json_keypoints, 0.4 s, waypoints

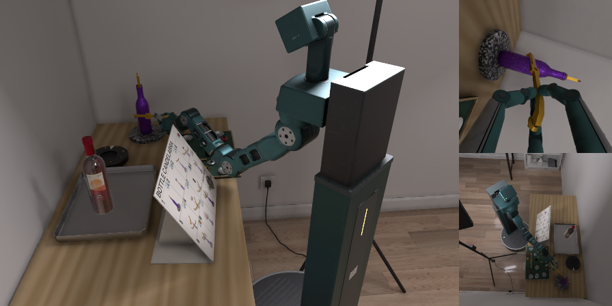R 804 12 154, 99 -10 -5, 3 -24 97, 4, tips 0 -7 150, 12 7 151, -9 5 149. Base. Camera -510 856 901, 61 -59 -52, -70 -71 -2
{"arm": {"points": [684.5, 24.0, 160.5, 803.4, 14.7, 142.4, 804.0, 9.0, 165.5], "thumb": [0.0, -7.0, 149.7], "index": [11.9, 6.9, 151.2], "middle": [-8.5, 4.9, 149.2]}, "base": [0.0, 0.0, 0.000]}

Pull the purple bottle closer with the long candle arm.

{"arm": {"points": [668.6, 12.4, 162.1, 787.0, 1.5, 136.2, 787.9, -8.0, 175.2], "thumb": [2.0, 0.0, 146.8], "index": [-30.2, -7.2, 114.2], "middle": [27.5, -4.1, 122.2]}}
